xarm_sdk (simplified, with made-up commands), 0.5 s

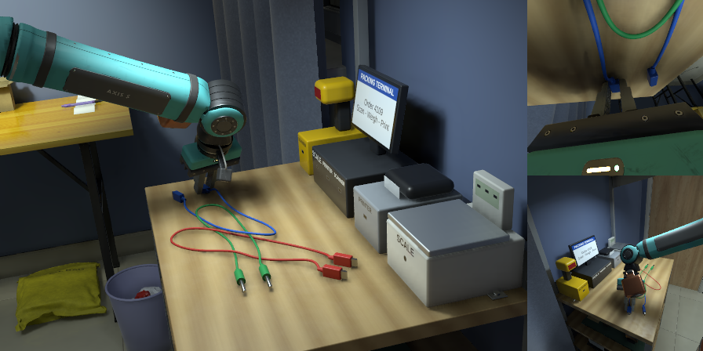R 673 203 836, -15 51 -85, -96 -28 1, 17. Camera 500 -1044 1338, 22 90 -37, 96 -27 -9
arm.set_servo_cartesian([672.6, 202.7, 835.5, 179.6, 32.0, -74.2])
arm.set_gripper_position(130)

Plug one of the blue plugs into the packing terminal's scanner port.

arm.set_servo_cartesian([679.4, 191.8, 890.6, 179.9, 31.9, -80.1])
arm.set_gripper_position(66)
